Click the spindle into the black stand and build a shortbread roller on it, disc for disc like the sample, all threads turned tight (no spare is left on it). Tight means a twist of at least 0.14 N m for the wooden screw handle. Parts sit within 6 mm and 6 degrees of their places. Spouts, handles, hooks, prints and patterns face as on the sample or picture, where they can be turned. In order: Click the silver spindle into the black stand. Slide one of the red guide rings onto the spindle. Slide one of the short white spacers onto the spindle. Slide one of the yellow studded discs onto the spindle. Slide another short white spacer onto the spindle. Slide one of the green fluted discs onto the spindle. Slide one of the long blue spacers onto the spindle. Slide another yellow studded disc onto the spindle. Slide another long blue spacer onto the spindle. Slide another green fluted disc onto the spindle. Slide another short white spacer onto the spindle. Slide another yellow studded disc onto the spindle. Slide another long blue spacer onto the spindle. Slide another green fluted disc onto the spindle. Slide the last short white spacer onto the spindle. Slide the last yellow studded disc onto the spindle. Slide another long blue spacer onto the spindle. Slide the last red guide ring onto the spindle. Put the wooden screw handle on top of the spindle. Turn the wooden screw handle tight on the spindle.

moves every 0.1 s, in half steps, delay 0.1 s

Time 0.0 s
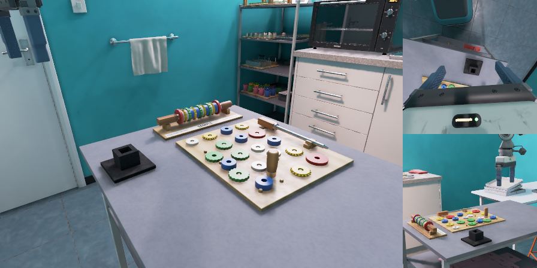C525 R418513370500600499420500560110e404435281

hold
B502500495
B508500481
R501500501 B516499460
R506502503 B522499440
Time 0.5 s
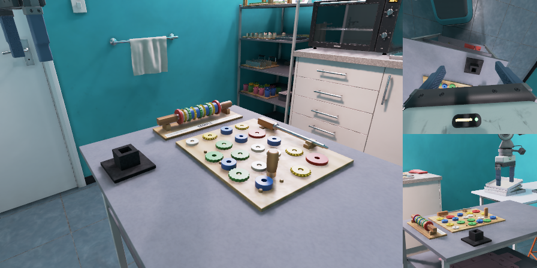C525 R421513371500600499421501561110e405435282

B526499425
B528499414
R503500500 B526498412
B522498417
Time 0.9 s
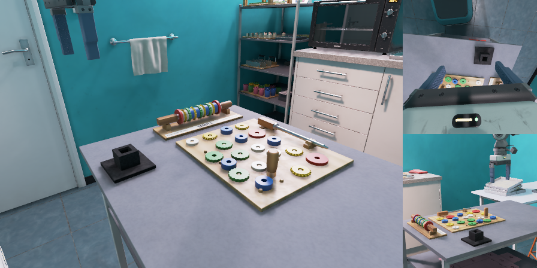C525 R444513375500600499430500572110e414435288

B516497433
B508495458
hold
R493498499
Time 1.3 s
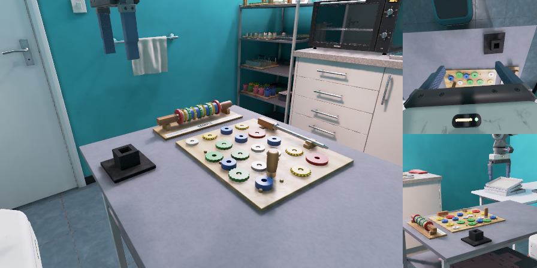C525 R460513373499600499441500580110e420435292

R496498499
hold
hold
R500500500
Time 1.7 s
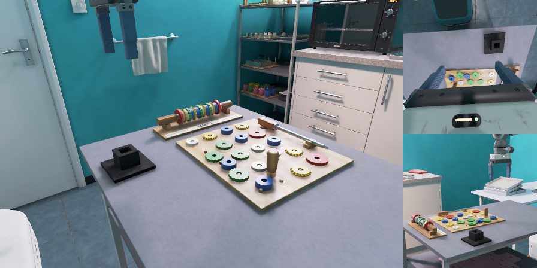C525 R460513373500600499441500581110e420435291

hold
hold
hold
hold
R519512512500498500460 B500500500
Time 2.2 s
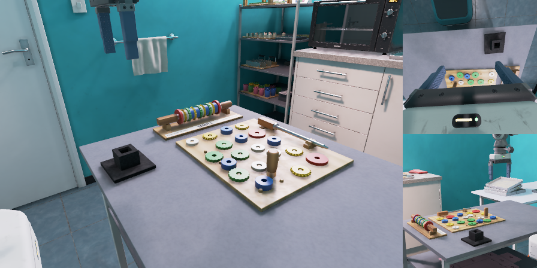C525 R460513373500600499441500581110e420435292

R540526528501494499460
R563540543501486496460
R573548550502476491460
R578550551505468488460
